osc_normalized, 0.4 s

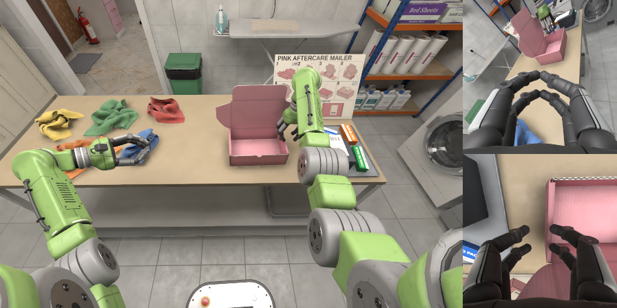R 669 -278 907, 0 0 -100, 1 100 0, 32, tips 18 -24 146, 18 24 146, -18 24 147, -18 -23 146. L 535 252 1022, 47 -81 -34, -81 -24 -54, 0, tips 18 6 146, 18 -7 146, -18 -6 145, -18 7 145. Base. Head -3 52. Camera 110 -4 1510, 62 -3 -78, -6 -100 0

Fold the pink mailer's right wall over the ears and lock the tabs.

[-0.007, 0.001, -0.066, 0.000, 0.000, 0.000, 0.49, 0.000, 0.000, 0.000, 0.000, 0.000, 0.000, 0.000, 0.000, 0.000, 0.000, 0.000, 0.000, -0.004, 0.003, 0.001, 0.000, 0.000, 0.000, 1.00, 0.000, 0.000, 0.000, 0.000, 0.000, 0.000, 0.000, 0.000, 0.000, 0.000, 0.000, 0.000, 0.000, 0.000, 0.000, 0.000, 0.000]
